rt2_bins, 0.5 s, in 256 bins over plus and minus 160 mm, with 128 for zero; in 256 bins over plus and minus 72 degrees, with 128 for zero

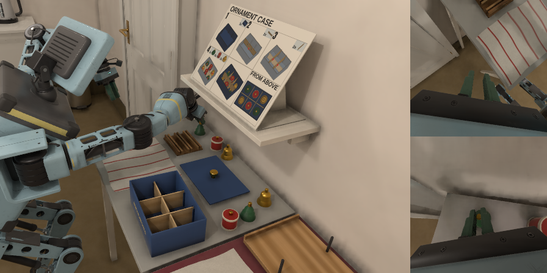R 792 20 844, 56 23 -80, 39 -92 2, 11. L 450 224 931, 25 -33 -91, -75 -66 3, 22. Base. Camera 146 -1172 1587, 42 74 -52, 89 -46 7

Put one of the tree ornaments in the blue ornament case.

0 102 109 160 126 115 122 254 128 128 128 128 128 128 205 128 128 128
